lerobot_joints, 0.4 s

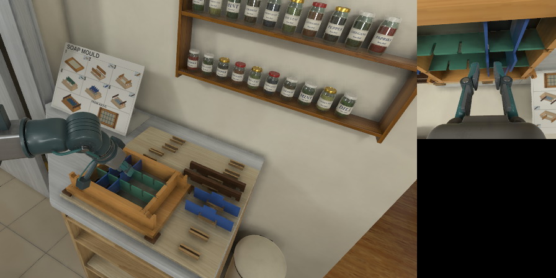R joints 44 90 34 33 21 -70 -46, 538 -366 102, 47 0 -88, 2 100 1, 26. Torso joints 615. Camera 142 -755 639, 76 26 -60, 42 -90 13
{"j1.pos": 44.0, "j2.pos": 89.7, "j3.pos": 34.5, "j4.pos": 33.3, "j5.pos": 20.5, "j6.pos": -69.7, "j7.pos": -46.5, "grip.pos": 27, "t1.pos": 614.9}

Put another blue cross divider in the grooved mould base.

{"j1.pos": 45.1, "j2.pos": 92.4, "j3.pos": 54.1, "j4.pos": 52.9, "j5.pos": 9.8, "j6.pos": -65.7, "j7.pos": -20.1, "grip.pos": 27, "t1.pos": 614.8}
